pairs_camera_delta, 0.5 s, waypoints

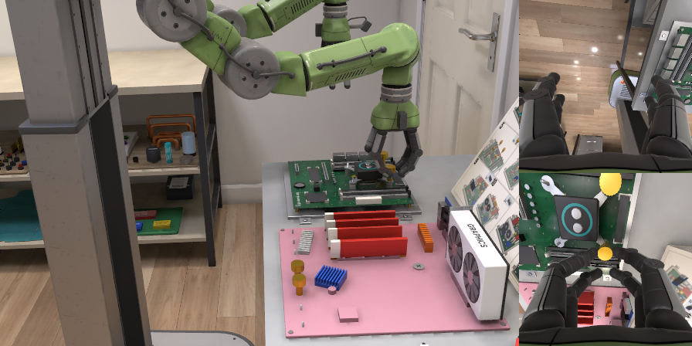R 277 -10 1278, 4 92 39, 99 -8 8, 18, tips 18 -17 147, 18 17 147, -18 13 146, -18 -13 145. L 191 -248 1569, 4 91 40, 6 40 -91, 126, tips 18 74 147, 18 -74 147, -18 -74 147, -18 74 147. Base. Camera 588, -4 -91 -41

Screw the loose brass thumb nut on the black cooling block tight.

R: position x=-4 y=+1 z=+0 rotation rx=+0.7 ry=+11.7 rz=+5.0 grip=-15 thumb thumb_x=+1 thumb_y=+5 thumb_z=-1 index index_x=-1 index_y=-6 index_z=-2 middle middle_x=+0 middle_y=-1 middle_z=+0 ring ring_x=+0 ring_y=+1 ring_z=+0 | L: position x=+0 y=+0 z=+0 rotation rx=+0.1 ry=+0.0 rz=+0.0 | base forward=+0 left=+0 turn_left=+0.0
